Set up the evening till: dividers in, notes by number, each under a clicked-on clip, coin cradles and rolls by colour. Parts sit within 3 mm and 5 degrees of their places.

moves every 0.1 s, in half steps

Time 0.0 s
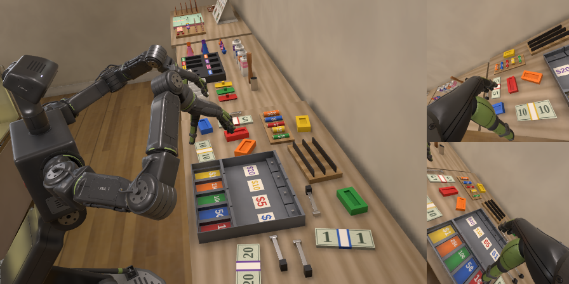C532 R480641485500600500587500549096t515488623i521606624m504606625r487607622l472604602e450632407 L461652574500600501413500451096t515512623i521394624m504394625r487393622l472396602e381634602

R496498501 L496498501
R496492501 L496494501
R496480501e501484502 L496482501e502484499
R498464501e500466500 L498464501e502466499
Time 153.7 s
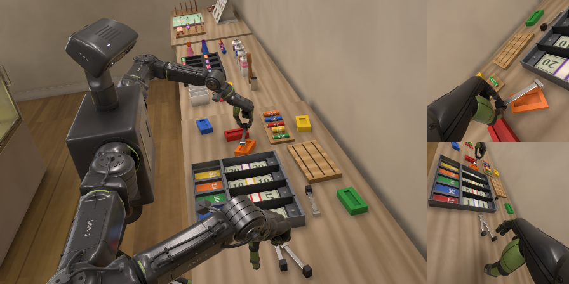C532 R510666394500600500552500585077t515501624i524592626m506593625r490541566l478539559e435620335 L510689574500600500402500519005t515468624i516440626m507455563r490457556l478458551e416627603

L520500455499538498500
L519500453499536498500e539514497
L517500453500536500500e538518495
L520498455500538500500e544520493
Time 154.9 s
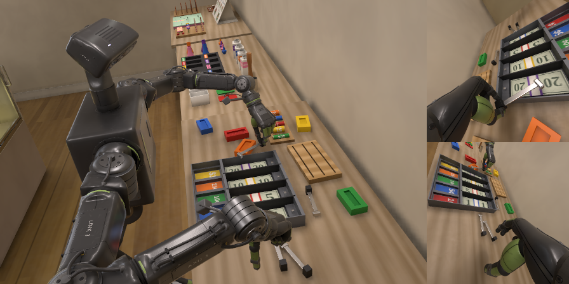C532 R511666394500600500552500585077t515501624i524592626m506593625r490541566l478539559e435620335 L524690544500600500450500586005t515468624i516440626m507455563r490457556l478458551e446641595

L518500455499536498500
L518498455500536500500
L517500458500534500500
L516500460500532500500
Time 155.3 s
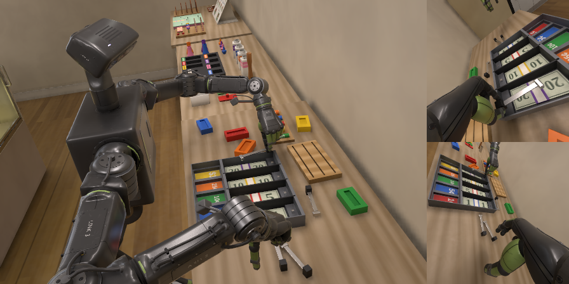C532 R510666394500600500552500585077t515501624i524592626m506593625r490541566l478539559e435620335 L529691534500600500475500597005t515468624i516440626m507455563r490457556l478458551e457644588

L511498471500524500500
L506498481500516500500
hold
L497498499500502500500
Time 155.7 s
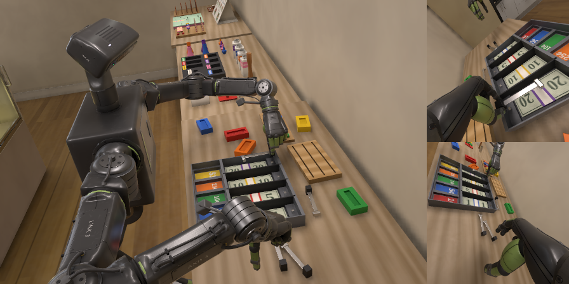C532 R510666394500600500552500585077t515501624i524592626m506593625r490541566l478539559e434620335 L531691530500600500488500599005t515468624i516440626m507455563r490457556l478458551e463645583

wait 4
L499498503
hold
L497498503
hold
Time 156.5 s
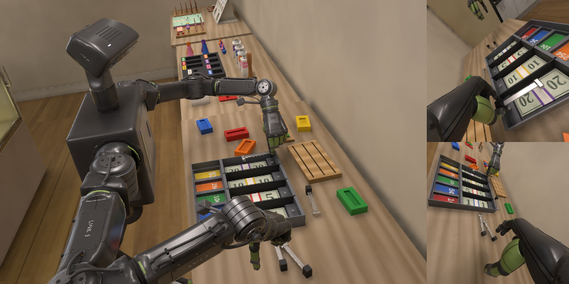C532 R510666394500600500552500585077t515501624i524592626m506593625r490541566l478539559e434620335 L531691530500600500488500599005t515468624i516440626m507455563r490457556l478458551e463645583

hold
hold
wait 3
L498512501t504473489i505527487m500500501r500500501
L498526501t505466484i507533482
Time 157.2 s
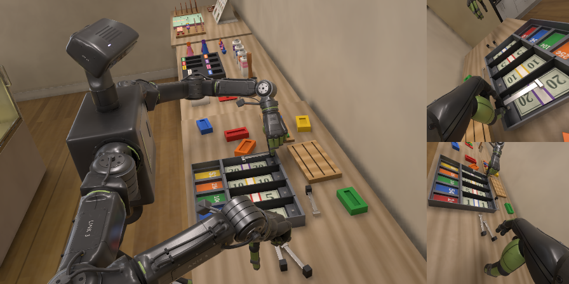C532 R510666394500600500552500585077t515501624i524592626m506593625r490541566l478539559e434620335 L531693530500600500488500599004t515467624i516441625m507455563r490457556l478458551e463646583

L496534501498500501500t505465484i507534482
L498532501
L500524500498500501500i507534482m500500499r500500499
L500516500e501500497
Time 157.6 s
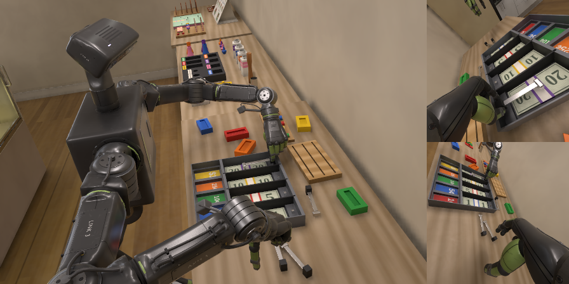C532 R510666394500600500552500585077t515501624i524592626m506593625r490541566l478539559e434620335 L531699530499600499488501599004t515467624i516441625m507455563r490457556l478458551e463649582

L498512501
L498510501
L498508501
hold
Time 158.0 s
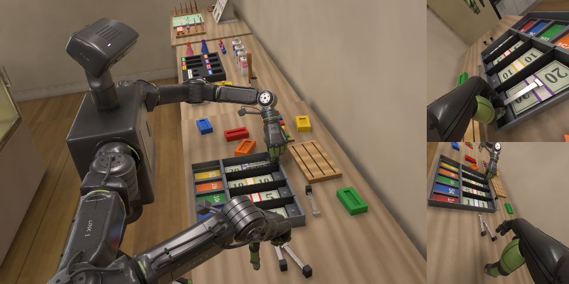C532 R510666394500600500552500585077t515501624i524592626m506593625r490541566l478539559e434620335 L531702530499600499488501599004t515467624i516441625m507455562r490457556l478458551e463649582

hold
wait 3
L498500501
L498506501
L496512501
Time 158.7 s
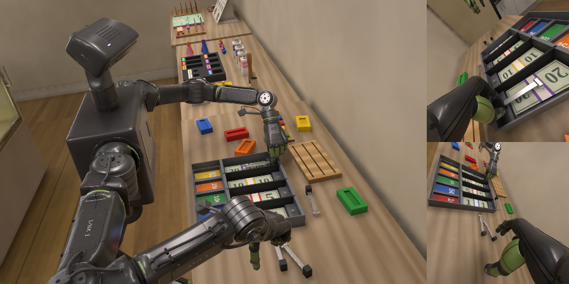C532 R510666394500600500552500585077t515501624i524592626m506593625r490541566l478539559e434620335 L531702530499600498488502599004t515467624i516441625m507455562r490457556l478458551e463649582

L496522501
L496530501
L496536501
L497542503
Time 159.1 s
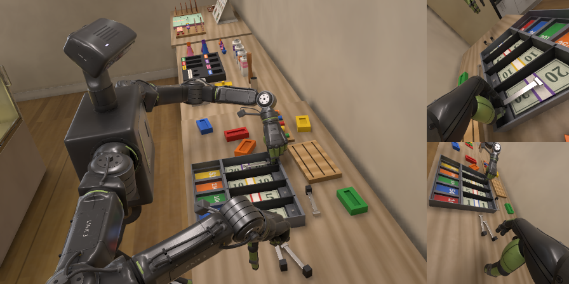C532 R510666394500600500552500585077t515501624i524592626m506593625r490541566l478539559e435620335 L531702530501600498488502599004t516467624i516441625m507455562r490457556l478458551e463650581

L497544503
L496546501
hold
L497544503501500504500
L497532503
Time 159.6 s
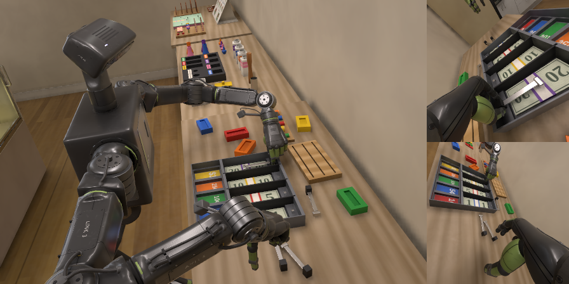C532 R510666394500600500552499585077t515501624i524592626m506593625r490541566l478539559e435620335 L531703530501600498487502599004t516468624i516442625m507455562r490457556l478458551e463650581

L497520503
L497510503
L497502503
L497502503
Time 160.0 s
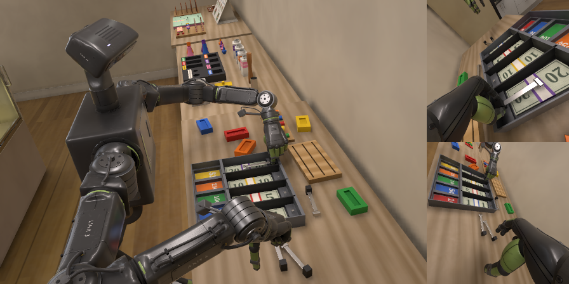C532 R510666394500600500552500585077t515501624i524592626m506593625r490541566l478539559e435620335 L531702530499600498488502599004t516468624i516442625m507455562r490457556l478458551e463650582

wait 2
L497500503t502471488i505527487
L499496503t502478492i504520492
L499494503t501483494i502516494
L496492501t500486496i500513495
